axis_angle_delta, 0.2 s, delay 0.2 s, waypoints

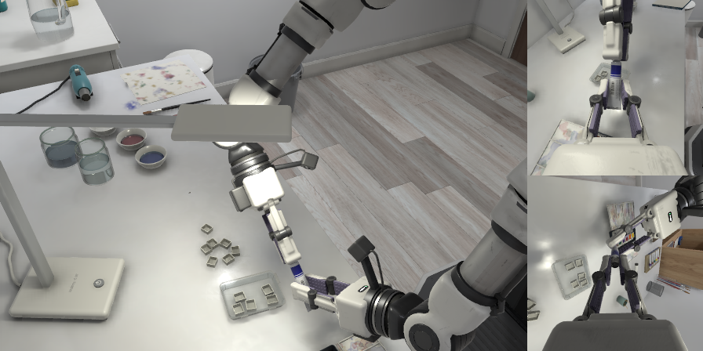R 666 -66 871, -10 73 -68, 11 69 72, 13. L 657 -19 835, 37 -83 -42, -93 -32 -18, 19. Camera 909 375 1462, -32 -69 -65, -91 42 -1

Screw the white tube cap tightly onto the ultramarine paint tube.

right position: 0.0 0.0 0.0; rotation: -0.09 0.73 -0.67 32.0; gripper: 0.9
left position: 0.0 0.0 0.1; rotation: 0.42 0.91 0.02 0.4; gripper: 1.4
